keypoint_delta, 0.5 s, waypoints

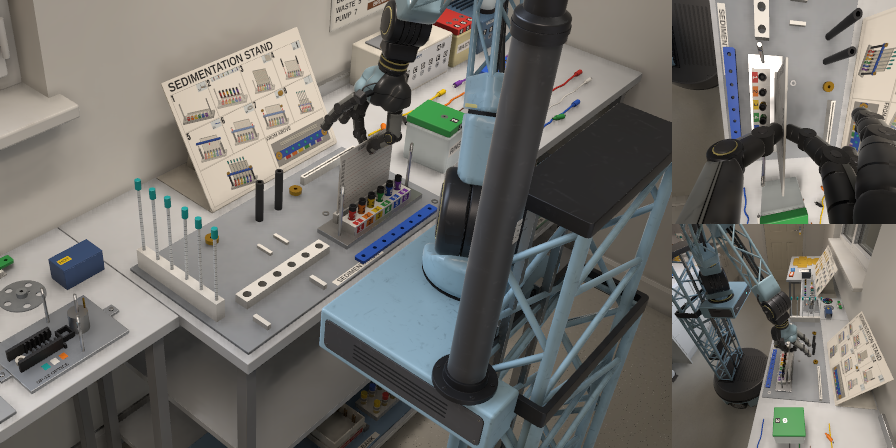R 127 982 1586, -18 98 0, -73 -13 67, 0, tips 0 -12 175, 30 97 176, 0 8 177, -30 97 176. Camera 1952, 4 60 80, 100 -6 0

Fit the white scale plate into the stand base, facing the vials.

R502506500500500499500500499t500512495i500500500m500480491r500500500
